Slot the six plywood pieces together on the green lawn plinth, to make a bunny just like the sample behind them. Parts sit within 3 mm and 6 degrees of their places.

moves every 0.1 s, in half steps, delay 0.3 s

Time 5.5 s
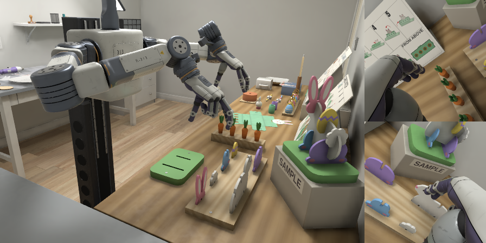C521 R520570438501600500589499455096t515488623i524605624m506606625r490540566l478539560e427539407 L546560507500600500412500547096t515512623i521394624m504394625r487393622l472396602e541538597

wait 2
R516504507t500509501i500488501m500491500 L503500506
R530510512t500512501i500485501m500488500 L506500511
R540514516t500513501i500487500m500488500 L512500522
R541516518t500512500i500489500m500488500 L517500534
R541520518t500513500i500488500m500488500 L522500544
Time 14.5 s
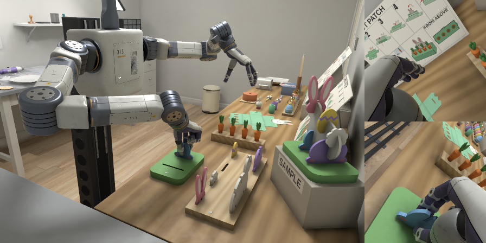C521 R503604458504600507548492588017t515531624i524563626m506563625r490540564l478539557e415554407 L560560534500600500412500547096t515512623i521394624m504394625r487393622l472396602e533539624

R500482500
R500462500l500500501
R507440498500508500500e498470493
R518430498500516500500
R545448494500532500500
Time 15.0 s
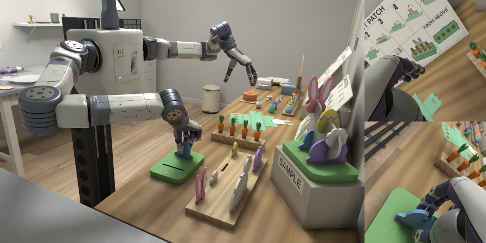C521 R503600458504600507547492588025t515527624i524567626m507567625r490540566l479539559e415552406 L560560534500600500412500547096t515512623i521394624m504394625r487393622l472396602e533539624

R573478491499546501500
R592496486500560503500
R595500486500568503500
R593500488500576503500
R592500489497580503500e565484519
